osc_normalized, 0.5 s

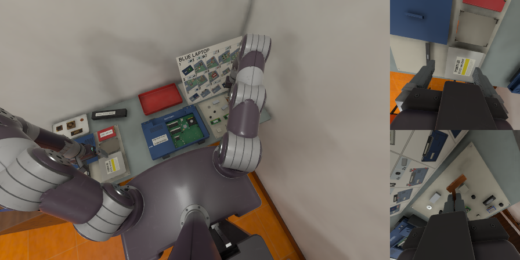R 457 -463 84, 0 0 -100, -53 -85 0, 7. L 361 361 102, 0 -1 -100, 0 -100 1, 94. Base. Camera -3 -25 873, 37 -16 -91, -40 -92 0

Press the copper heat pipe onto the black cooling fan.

[-0.106, 0.695, 0.016, 0.000, 0.000, 0.000, 1.00, -0.001, 0.002, 0.000, 0.000, 0.000, 0.000, -1.00, 0.000, 0.000, 0.000]
